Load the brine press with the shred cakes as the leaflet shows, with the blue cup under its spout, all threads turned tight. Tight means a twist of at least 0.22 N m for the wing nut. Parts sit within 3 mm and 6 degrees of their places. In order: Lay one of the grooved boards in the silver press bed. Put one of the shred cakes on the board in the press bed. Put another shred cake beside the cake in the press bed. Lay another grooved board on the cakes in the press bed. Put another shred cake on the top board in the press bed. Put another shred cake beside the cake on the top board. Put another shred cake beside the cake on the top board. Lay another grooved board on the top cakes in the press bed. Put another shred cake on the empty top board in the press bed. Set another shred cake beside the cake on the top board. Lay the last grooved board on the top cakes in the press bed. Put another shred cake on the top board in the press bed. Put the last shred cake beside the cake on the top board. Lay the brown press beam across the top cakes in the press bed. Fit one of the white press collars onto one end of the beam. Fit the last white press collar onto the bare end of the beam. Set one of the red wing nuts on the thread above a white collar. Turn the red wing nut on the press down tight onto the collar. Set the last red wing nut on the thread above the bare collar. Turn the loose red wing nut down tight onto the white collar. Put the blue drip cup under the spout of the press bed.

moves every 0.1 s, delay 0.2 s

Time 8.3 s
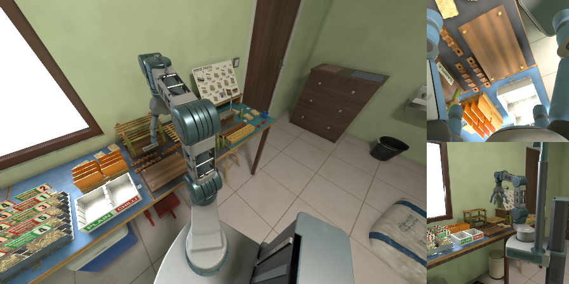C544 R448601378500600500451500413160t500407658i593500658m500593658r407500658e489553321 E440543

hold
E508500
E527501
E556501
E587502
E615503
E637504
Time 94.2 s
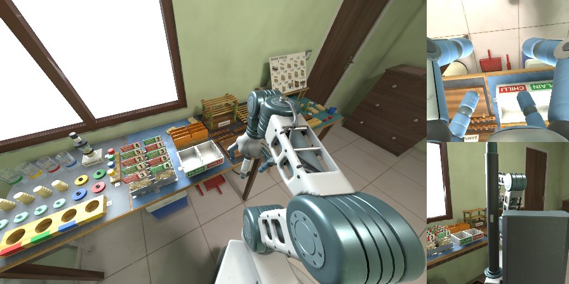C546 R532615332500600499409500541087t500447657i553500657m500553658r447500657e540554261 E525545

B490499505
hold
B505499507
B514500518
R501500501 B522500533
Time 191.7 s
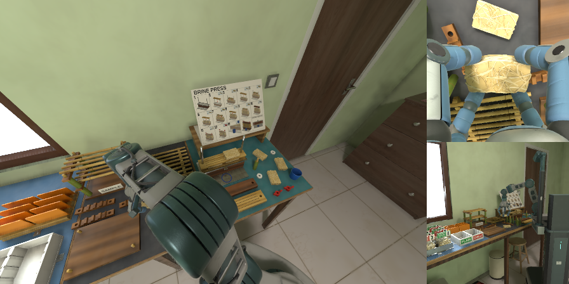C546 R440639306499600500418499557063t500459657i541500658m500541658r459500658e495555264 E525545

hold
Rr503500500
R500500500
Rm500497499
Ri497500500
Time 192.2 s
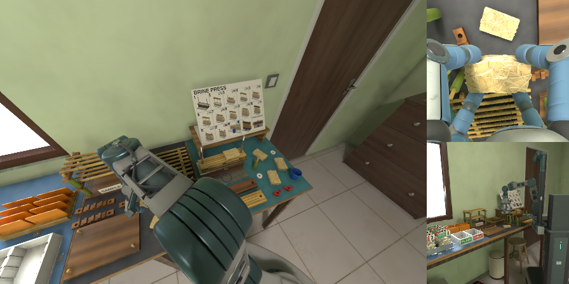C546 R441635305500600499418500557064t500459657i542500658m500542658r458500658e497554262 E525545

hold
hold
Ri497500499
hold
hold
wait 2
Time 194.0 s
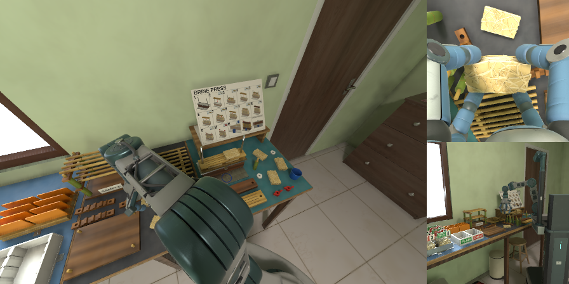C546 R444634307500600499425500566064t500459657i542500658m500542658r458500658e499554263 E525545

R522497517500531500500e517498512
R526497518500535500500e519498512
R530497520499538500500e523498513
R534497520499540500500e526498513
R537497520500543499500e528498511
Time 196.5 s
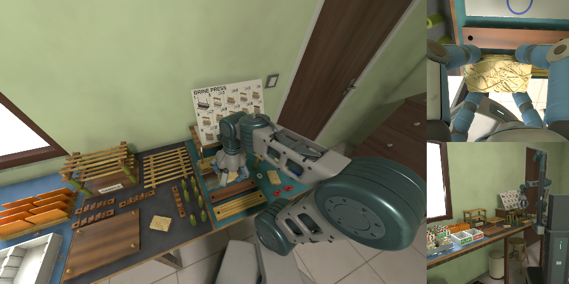C546 R515631330500600500593500463065t500458658i542500658m500543658r458500658e555553271 E525545

R492489518
R487482530
R484476539
R481474545
R481475546
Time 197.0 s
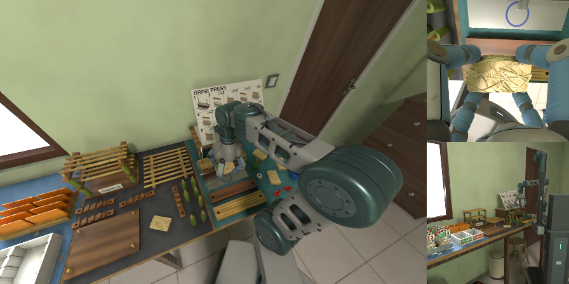C546 R510624341500600500593500463065t500458658i542500658m500543658r458500658e548552281 E525545

R482483544
R483495539
R487515530
R492533520
R496545509
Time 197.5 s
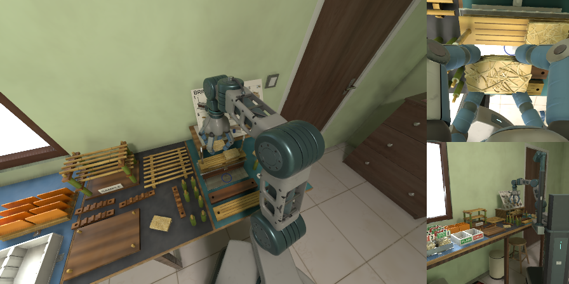C546 R501620363500600499593499463065t500458658i542500658m500543658r458500658e535556300 E525545

R499548502
R500539499
R501526499
R501512499
hold
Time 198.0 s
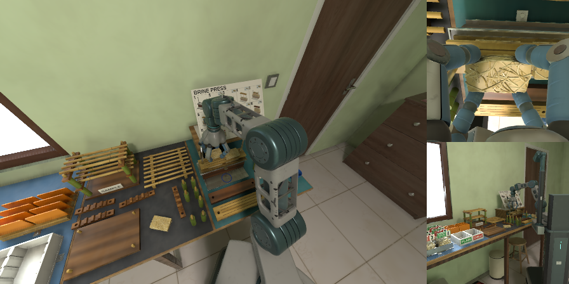C546 R500640365500600499593500463065t500458658i542500658m500543658r458500658e533558304 E525545

hold
hold
R500500500
R500504500
R500509500
R501513499
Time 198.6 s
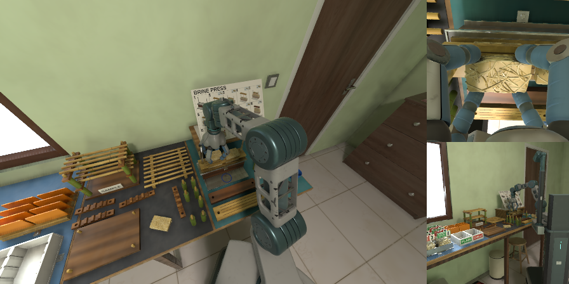C546 R500642365500600500593500463065t500458658i542500658m500543658r458500658e533558304 E525545

R501513499
R500509500
hold
hold
hold
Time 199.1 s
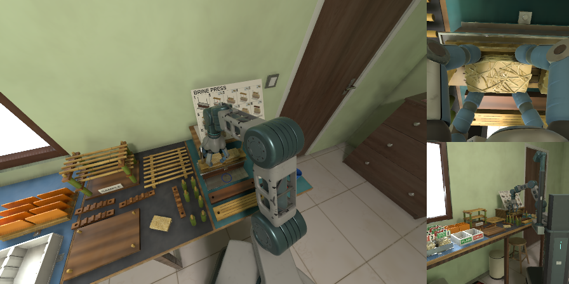C546 R500647365500600500593500463065t500458658i542500658m500543658r458500658e532559305 E525545

Rt500501499i499500499m500498499r502500499
Rt500497500i503500500m500503500r497500500
Rt500492500i508500500m500508500r491500500
Rt500491500i509500500m500508500r490500500
Rt500492499i508500500m500507499r491500499
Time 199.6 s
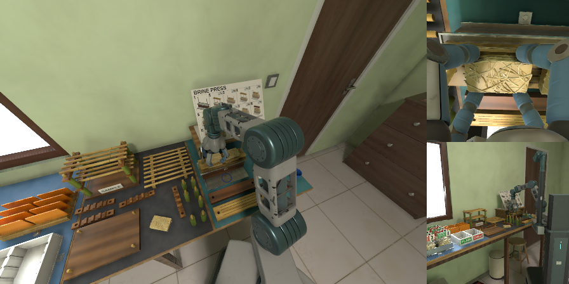C546 R500647365500600500593500463073t500454658i545500658m500546658r455500658e532558305 E525545

Rr495500500
Rt500499500i502500500m500502500r499500500
hold
hold
Rm500499500
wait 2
R500489500t500495500i505500500m500505500r495500500
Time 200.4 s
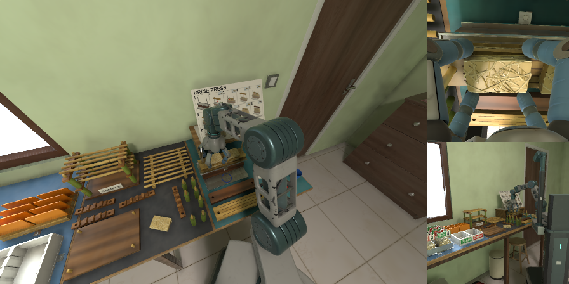C546 R500647365500600500593500463086t500448658i553500658m500552658r448500658e532558305 E525545

R500476500m500505500
R501460499i504500500
R501448500
R500441500
R500442498500498500500
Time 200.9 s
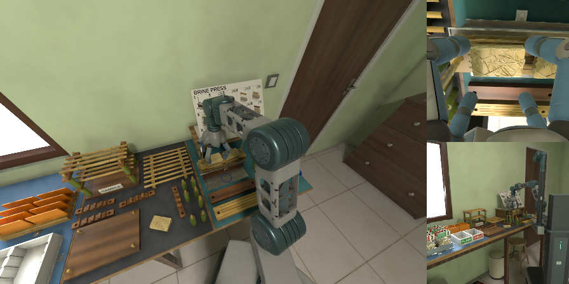C546 R500628365500600500593500463095t500443658i557500658m500557657r443500658e534557302 E525545

R503451494500492500500
R507464489499485499500
R510483484499475499500
R513500479500467500500
R515512475500464500500
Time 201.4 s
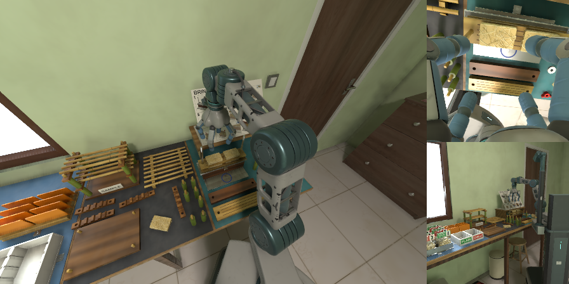C546 R502609361500600500599500485095t500443658i557500658m500557657r443500658e536555298 E525545

R516519474500463500500
R515522474500462499500e526496480
R515521474500461499500
R516520475499461500500
R515520475499461500500
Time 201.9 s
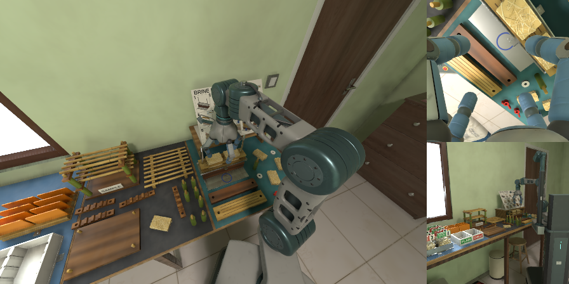C546 R511619348500600501586499552095t500443658i557500658m500557657r443500658e550552286 E525545

R515520475499461500500
R516520474500462500500
R516520474500462500500
R515520474499461500500
R515520475499461500500
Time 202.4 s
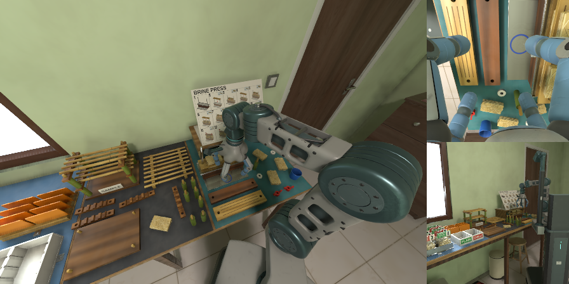C546 R519630334500600501530499596095t500443658i557500658m500557657r443500658e562552277 E525545

R515520475499462500500
R515520475500462500500
R515520475500462500500
R516520474499462500500
R516520474499462500500e521500491
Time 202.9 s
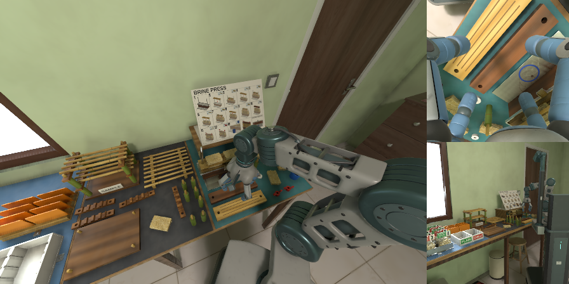C546 R527641320500600501459499591095t500443658i557500658m500557657r443500658e573553269 E525545

R515520475500463500500e521499494
R514518477500465500500e518498495
R510514482499473500500
R507509488499482500500
R503504495500491500500
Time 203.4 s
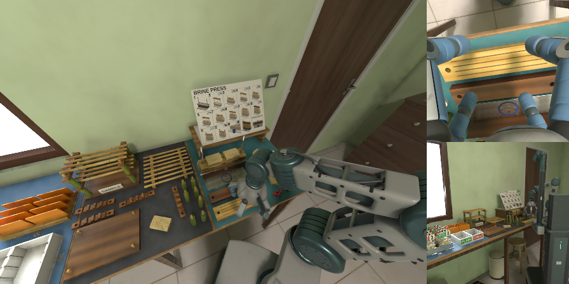C546 R534651308500600500412500548095t500443658i557500658m500557657r443500658e582553265 E525545

R501501498
hold
hold
hold
hold
R498507507
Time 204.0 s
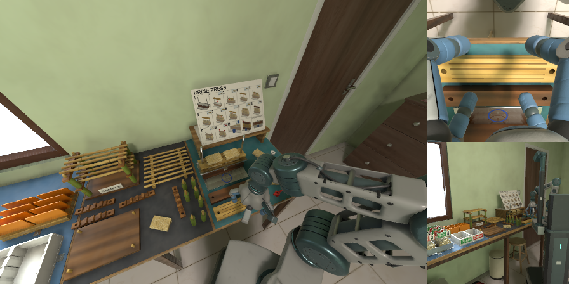C546 R536652306500600500409500541095t500443658i557500658m500557657r443500658e583553264 E525545

R495516514
R492524520
R492528522
R494526517e478504525
R496522510e486506518
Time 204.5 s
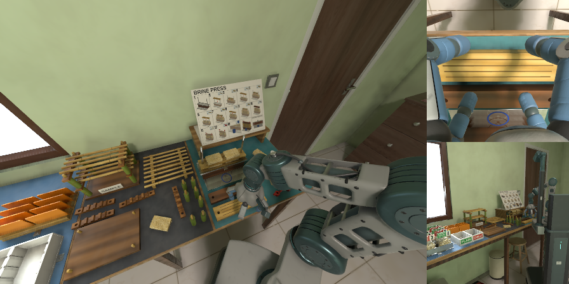C546 R533661314500600500409500541095t500443658i557500658m500557657r443500658e573552273 E525545

R499518503
R499516502
R500514501
R501511500
R500507500500500500500
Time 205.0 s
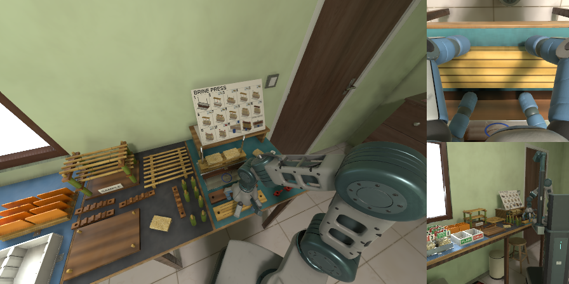C546 R532671317500600500409500541095t500443658i557500658m500557657r443500658e567554281 E525545

hold
R500500500
hold
hold
Rt500505500i495500500m500495500r505500500
hold
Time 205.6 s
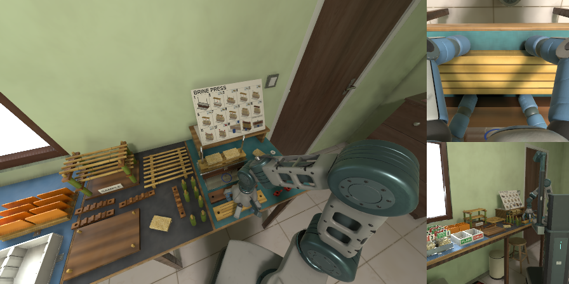C546 R532673317500600500409500541095t500443658i557500658m500557657r443500658e566554282 E525545

Rt500505500i495500500m500495500
Rt500505500i495500500m500495500r505500500
Rt500503499r504500499
Rt500508499i487500498m500487498r514500498
Rt500514497i478500495m500478495r523500495
Rt500516497i475500494m500475494r525500494
R500498500
R499489502
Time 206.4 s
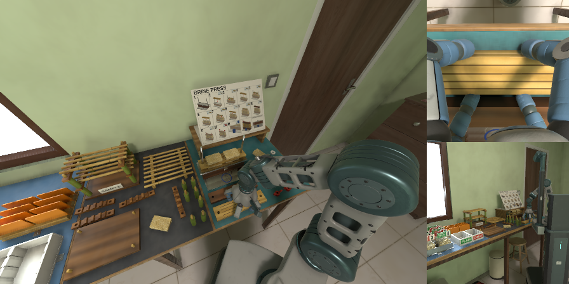C546 R532673317500600500409500541082t500450657i551500657m500550657r450500658e566554282 E525545

R498477506
R495462514
R492451521
R490446526
R490445527
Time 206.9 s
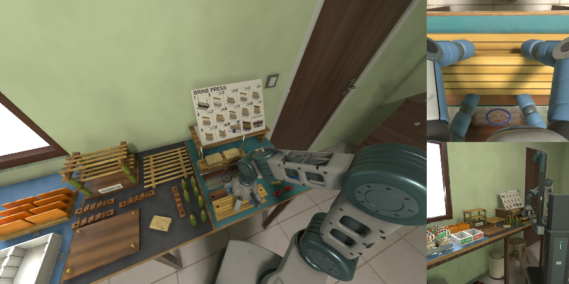C546 R530658322500600500409500541081t500450657i550500657m500550657r450500658e570553277 E525545

R490445528
R489445529500499500500
R488445530
R487448532
R485455539
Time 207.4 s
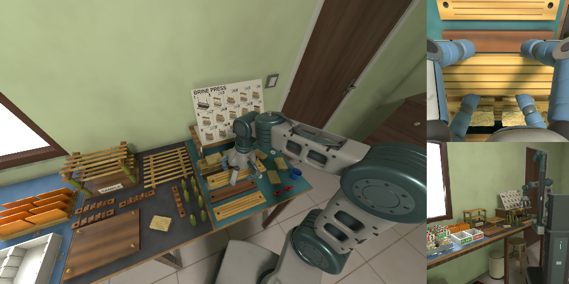C546 R524628337500600500409500541081t500450657i550500657m500550657r450500658e568553280 E525545

R482464546
R480478552
R479489552
R483496542
R488499529
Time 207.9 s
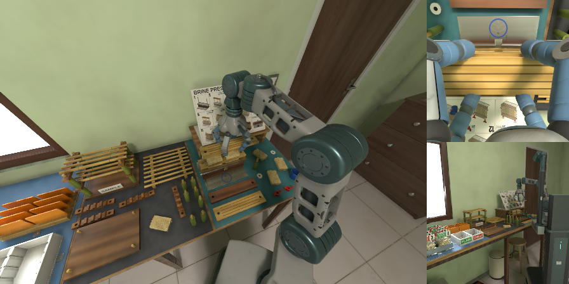C546 R514611363500600499409500540081t500450657i550500657m500550657r450500658e552558300 E525545

R495501515
hold
hold
hold
R500506502
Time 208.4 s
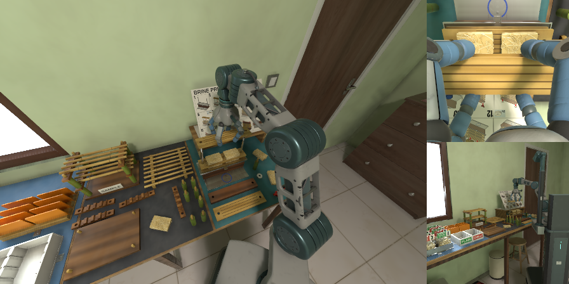C546 R512612369500600500409500540081t500450657i550500657m500550657r450500658e546561307 E525545

R499513503
R500515503e504504503
R500512501e504504503
R501508500e503503501
R500506500e503504502
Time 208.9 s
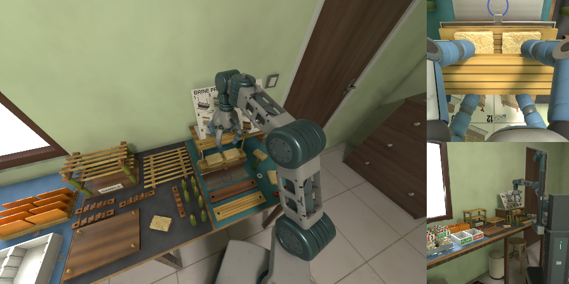C546 R512617370500600500409500540081t500450657i550500657m500550657r450500658e547562308 E525545

Re503503501
R500501500
hold
hold
hold
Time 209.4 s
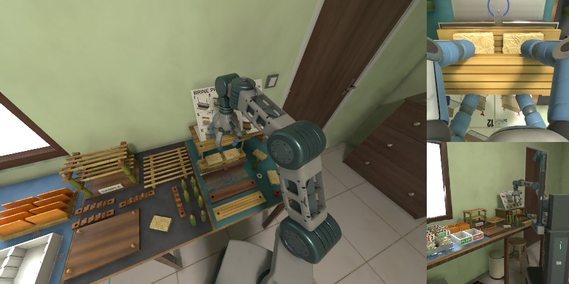C546 R511619370500600500409500540081t500450657i550500657m500550657r450500658e548563308 E525545

R501508500
R500518499
R500525499
R501528500
R500530500
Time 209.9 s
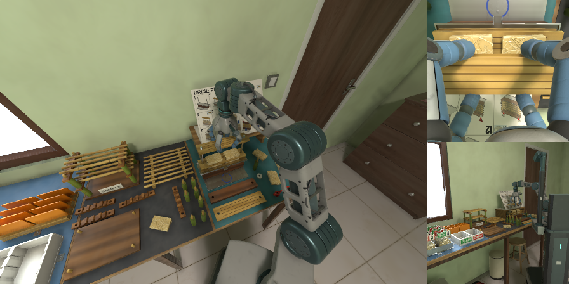C546 R511626370500600500409500541081t500450657i550500657m500550657r450500658e549564308 E525545

R501530500
R500527500
R500523500
R500516499
R501510499
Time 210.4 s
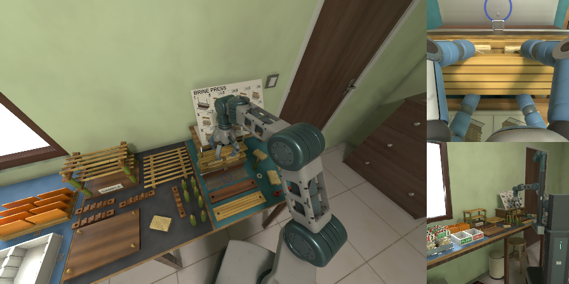C546 R511641370500600500409500540081t500450657i550500657m500550657r450500658e549566309 E525545

R501504500
R500501500
hold
hold
Rt500511498i482500496m500482496r518500496
Rt500504499i494500499m500494499r506500499
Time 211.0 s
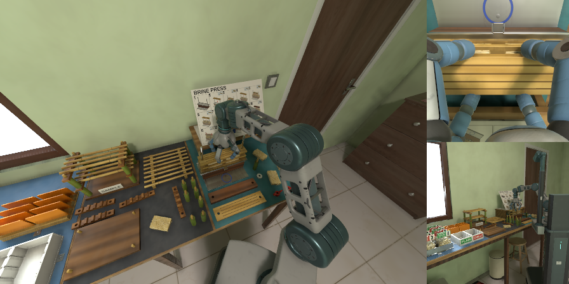C546 R511644370500600500409500540084t500449657i552500657m500551657r449500658e549566309 E525545

R500500500t500499500i501500500m500501500r499500500
Rt500497500i503500500m500503500r497500500
Rt500495500i505500500m500505500r495500500
Rt500494500i506500500m500506500r494500500
hold
Rt500498500i502500500m500502500r498500500
hold
Rt500501500
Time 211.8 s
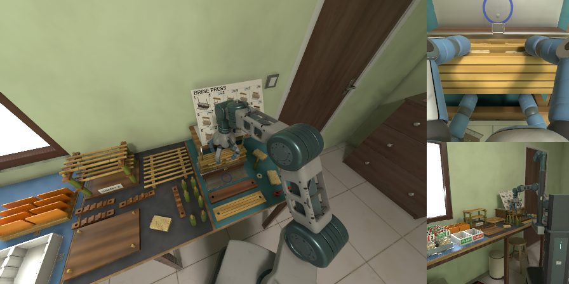C546 R511644370500600500409500540096t500442657i558500657m500557657r442500658e549566309 E525545

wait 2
R501493499
R502486496
R507486482
R513491467
R522496456500498500500
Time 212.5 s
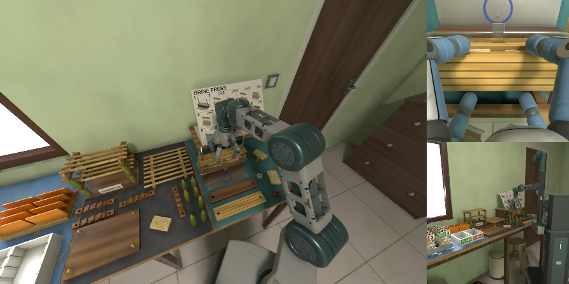C546 R512640368500600500409500540095t500443657i558500657m500557657r442500658e551564306 E525545

R530501453500494500500
R541507462499485500500
R551513475499477500500
R556517488499472500500
R557518496499469499500
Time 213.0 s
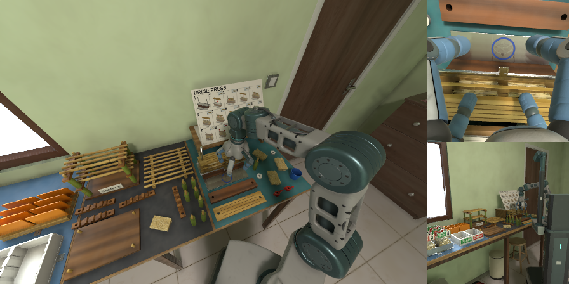C546 R528641348500600501403500526095t500443657i558500657m500557657r442500658e567556288 E525545

R558518500499468499500
R559519501500468499500
R559519501500467500500
R557518501500467500500
R555520501500469499500
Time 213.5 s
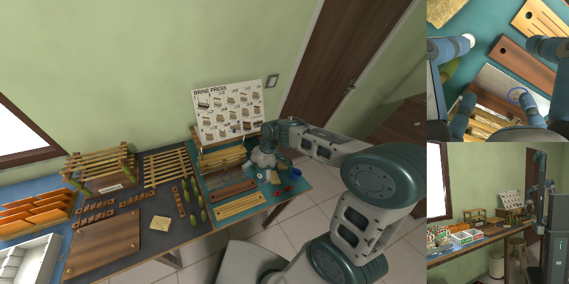C546 R559651346500600500405500468095t500443657i558500657m500557657r442500658e579556283 E525545

R551521501501472499500
R537520501501479500500
R521516500500487500500
R508509500
R502503500
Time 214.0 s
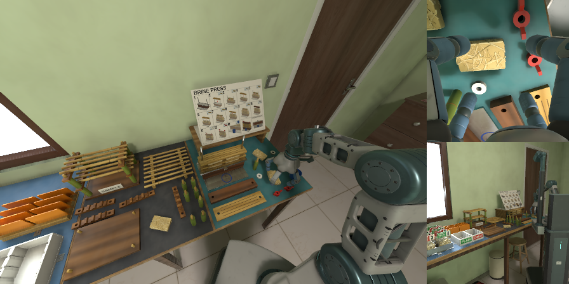C546 R584662347499600500431499428095t500443657i558500657m500557657r442500658e587560286 E525545

hold
hold
hold
R496502510500499500500t500504500i496500500m500496500r504500500
R493506518t500508500i488500499m500488499r512500499
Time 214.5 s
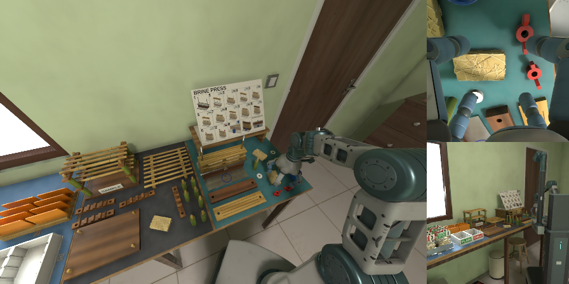C546 R586663347500600500433500426095t500443657i558500657m500557657r442500658e587560286 E525545

R492511519t500503500i496500500m500496500r504500500
R495515513t500510499i485500498m500485498r515500498
R498516506501499500500t500498500i503500500m500503500r497500500
R499515502
R500514500i507500501
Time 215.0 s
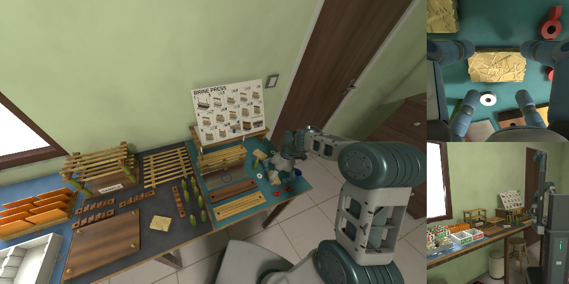C546 R583670354500600499434499425075t500452657i546500657m500546657r454500657e585564295 E525545

R500513499
hold
R500502500
hold
hold
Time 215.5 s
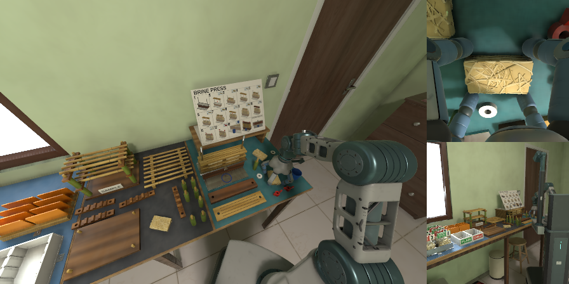C546 R583674354500600500434500425087t500447657i553500657m500553657r447500657e585565297 E525545

Rt500506500i494500500m500494500r506500500
Rt500501500i498500500m500498500r502500500
Rt500505499i492500499m500493499r507500499
Rt500508499i486500498m500487498r513500498
Rt500511498i483500496m500483497r517500497
Rt500510498i485500496m500485497r515500497
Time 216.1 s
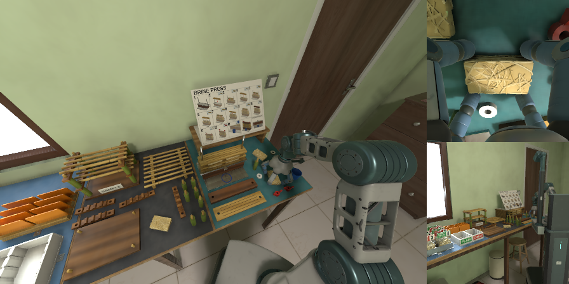C546 R583674354500600500434500425070t500454656i544500657m500544656r456500656e585565297 E525545

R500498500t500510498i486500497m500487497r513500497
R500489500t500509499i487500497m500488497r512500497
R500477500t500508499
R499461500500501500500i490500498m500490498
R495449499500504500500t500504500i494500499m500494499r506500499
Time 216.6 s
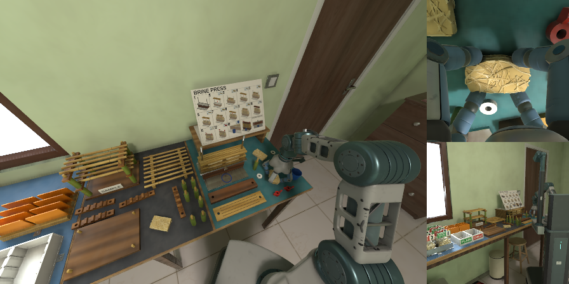C546 R583670354500600500434500425056t500462656i536500655m500536655r464500655e585564295 E525545

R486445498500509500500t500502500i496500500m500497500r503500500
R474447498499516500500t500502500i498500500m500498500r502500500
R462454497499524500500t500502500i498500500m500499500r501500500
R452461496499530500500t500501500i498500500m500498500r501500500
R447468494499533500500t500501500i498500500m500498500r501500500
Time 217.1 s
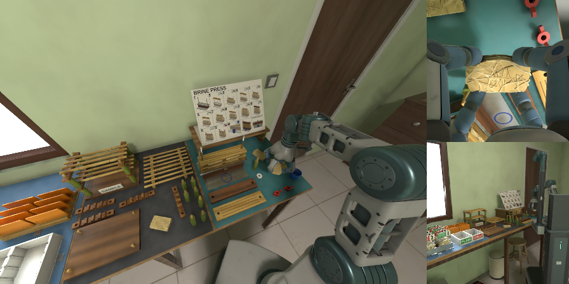C546 R572643353500600501418500442060t500460657i539500657m500539657r461500657e582556284 E525545

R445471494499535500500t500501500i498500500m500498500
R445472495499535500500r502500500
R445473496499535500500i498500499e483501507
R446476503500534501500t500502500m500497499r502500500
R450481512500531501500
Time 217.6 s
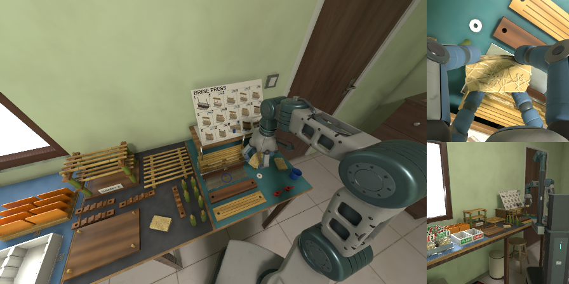C546 R544627350501600500400501502064t500458657i541500658m500542658r459500658e572554284 E525545

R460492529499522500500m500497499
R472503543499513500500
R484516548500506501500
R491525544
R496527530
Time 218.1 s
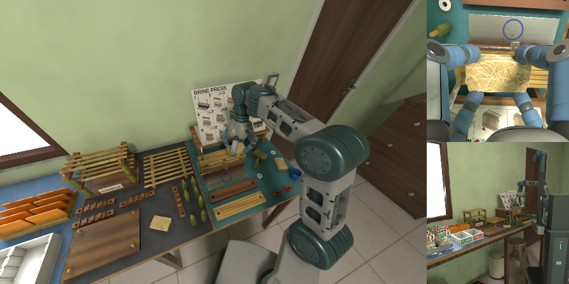C546 R524626368500600499407501538065t500458658i541500658m500542658r458500658e557560302 E525545

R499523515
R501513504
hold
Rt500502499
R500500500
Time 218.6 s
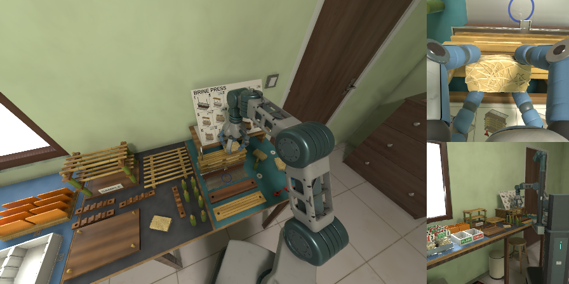C546 R523634374500600499407500537065t500458658i541500658m500542658r458500658e554564310 E525545

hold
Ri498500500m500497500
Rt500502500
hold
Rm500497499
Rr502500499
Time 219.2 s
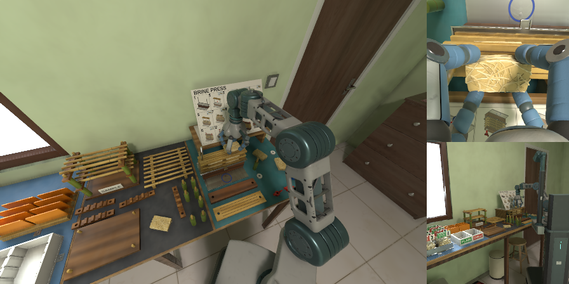C546 R523634374500600500407500537066t500458658i542500658m500543658r458500658e554564309 E525545

hold
hold
R500504500
R500510500
R500513499
